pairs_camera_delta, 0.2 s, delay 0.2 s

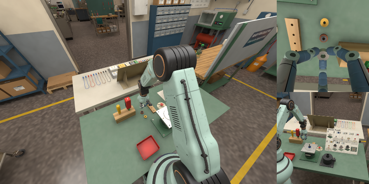R 39 120 814, 0 69 73, -100 5 -5, 19, tips 0 -17 146, 15 9 146, -16 9 146. Base. Camera 790, 0 -69 -72

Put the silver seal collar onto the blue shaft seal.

position x=+60 y=-29 z=-71 rotation rx=-0.5 ry=+0.4 rz=-0.3 grip=-14 thumb thumb_x=+0 thumb_y=+12 thumb_z=-6 index index_x=-16 index_y=-9 index_z=-9 middle middle_x=+17 middle_y=-10 middle_z=-9
